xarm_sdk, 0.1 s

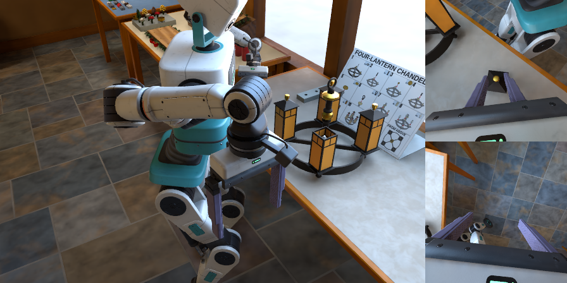R 234 -619 1145, 0 0 -100, -77 -64 0, 128. L 190 334 834, -4 -57 -82, -100 6 0, 44. Base. Camera 264 -1138 1701, -14 80 -59, 99 13 -5
right.set_servo_cartesian([233.9, -619.2, 1144.7, -180.0, 0.0, -50.0])
right.set_gripper_position(850)
left.set_servo_cartesian([190.0, 334.1, 834.0, -180.0, -34.9, -93.7])
left.set_gripper_position(295)
base.move(0.0, 0.0, 0.0)

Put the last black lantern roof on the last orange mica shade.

right.set_servo_cartesian([233.8, -619.2, 1144.6, -180.0, 0.0, -50.0])
left.set_servo_cartesian([190.6, 332.6, 830.5, -179.9, -34.8, -93.7])
left.set_gripper_position(29)
base.move(-0.1, 0.0, 0.0)
